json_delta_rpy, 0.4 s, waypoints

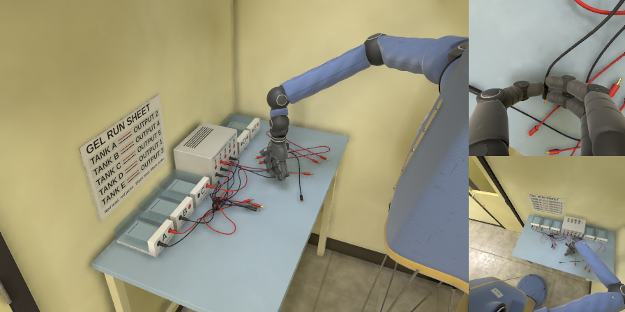R 668 -383 25, 0 0 -100, 83 -56 0, 3, tips 0 -16 159, 15 7 161, -15 11 160. Base. Camera 136 843 1016, 43 -71 -55, -86 -51 -2

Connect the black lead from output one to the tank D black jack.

{"arm": {"position": {"x": -0.2, "y": 0.0, "z": 11.0}, "rotation": {"roll": 0.0, "pitch": 0.1, "yaw": 0.1}, "grip": 0.00, "thumb": {"thumb_x": 0.0, "thumb_y": 7.2, "thumb_z": -3.8}, "index": {"index_x": 0.0, "index_y": -5.0, "index_z": -3.0}, "middle": {"middle_x": 0.0, "middle_y": -6.0, "middle_z": -2.8}}}
